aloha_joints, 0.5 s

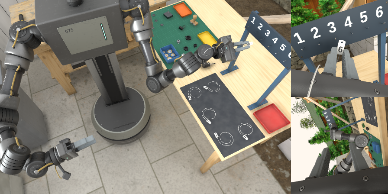R joints 65 31 -51 72 -64 47 -44, 586 -86 1138, -17 98 -9, -13 -11 -99, 40. L joints 38 0 36 124 60 -22 85, 381 681 1178, 5 100 -5, 88 -6 -48, 12. Torso joints 795. Camera 907 96 1916, -49 8 -87, 29 96 -7
[0.659, -0.006, 0.626, 2.156, 1.054, -0.387, 1.484, 0.11, 1.140, 0.535, -0.890, 1.252, -1.121, 0.825, -0.761, 0.36, 0.795]

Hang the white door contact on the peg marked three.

[0.723, 0.028, 0.677, 2.159, 1.093, -0.500, 1.444, 0.00, 1.141, 0.535, -0.890, 1.252, -1.121, 0.826, -0.761, 0.36, 0.795]
